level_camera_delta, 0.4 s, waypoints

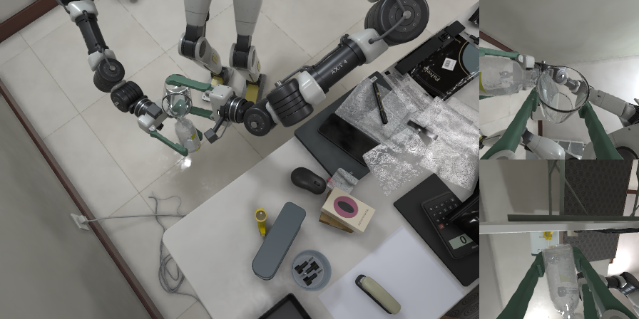R -208 957 380, 79 4 -61, 59 17 79, 49. L -219 830 470, -89 22 41, -6 -93 37, 71. Camera 985, -7 94 32, 100 7 0

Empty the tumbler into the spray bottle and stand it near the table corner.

R500500500500500500497 L500498500505500501498
